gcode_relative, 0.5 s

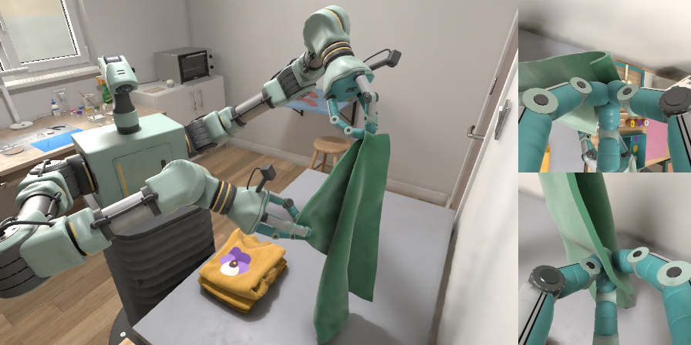R 601 115 1090, 59 68 -44, 46 -73 -50, 0, tips 0 -4 147, 11 7 146, -4 4 148. L 637 235 1269, 71 -30 -64, 57 -30 77, 1, tips 0 9 144, 5 -1 141, -11 -2 143. Base. Camera 907 -240 1483, -67 55 -50, 65 76 -2

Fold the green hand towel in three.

T1 G91 G1 X10.6 Y-48.4 Z56.9 A-6.0 B-5.4 C-1.4 S36.0
T2 G91 G1 X1.6 Y-5.0 Z16.8 A-10.9 B3.1 C10.1 S12.8
